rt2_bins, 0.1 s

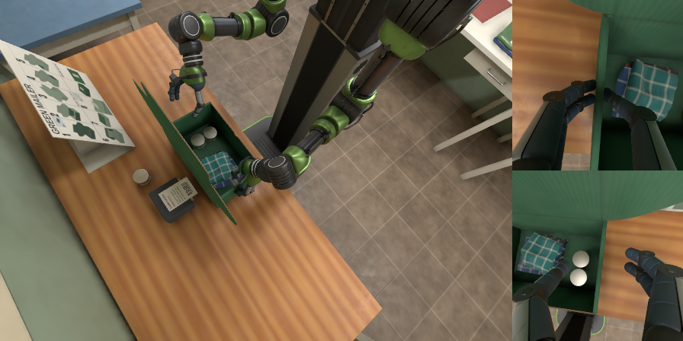R 442 -136 198, 49 10 -87, 20 -98 0, 79, tips 0 -49 146, 12 48 147, -12 47 147. L 447 193 110, 38 -1 -93, -1 -100 0, 5, tips 0 13 146, 12 -9 147, -12 -9 147. Base. Camera 605 344 934, -28 -19 -94, -79 60 12

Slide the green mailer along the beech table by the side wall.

0 128 128 128 128 128 128 94 128 128 128 128 128 128 128 128 128 128 131 128 128 128 128 255 128 128 128 128 128 128 128 128 128 128 128 128
